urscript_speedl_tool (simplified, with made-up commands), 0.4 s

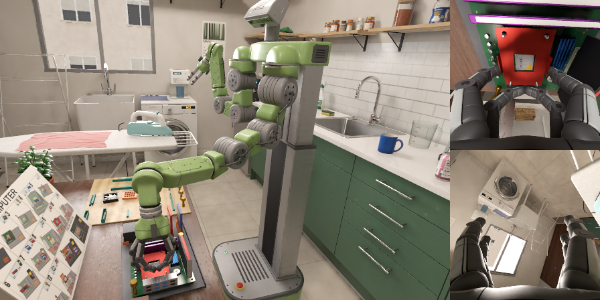R -167 144 1774, -44 62 65, -55 39 -74, 126, tips 18 -74 147, 18 74 147, -18 74 147, -18 -74 147. L -173 576 607, 9 97 -22, 93 0 36, 74, tips 18 43 147, 18 -47 147, -18 -7 140, -18 8 140. Base. Camera 1381, 1 34 94, 100 -4 0

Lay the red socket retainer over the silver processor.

right: speedl(in_tool([0.000, 0.000, 0.000, 0.00, 0.00, 0.00]), a=5)
right: rq_move(0)
right: set_thumb([0.000, 0.000, 0.000])
right: set_index([0.000, 0.000, 0.000])
right: set_middle([0.000, 0.000, 0.000])
right: set_ring([0.000, 0.000, 0.000])
left: speedl(in_tool([-0.001, 0.001, 0.005, 0.02, 0.00, 0.00]), a=5)
left: rq_move(110)
left: set_thumb([0.000, 0.056, 0.007])
left: set_index([0.000, -0.086, 0.016])
left: set_middle([0.000, -0.004, 0.002])
left: set_ring([0.000, 0.000, 0.000])
set_base([0.000, 0.000, 0.000])
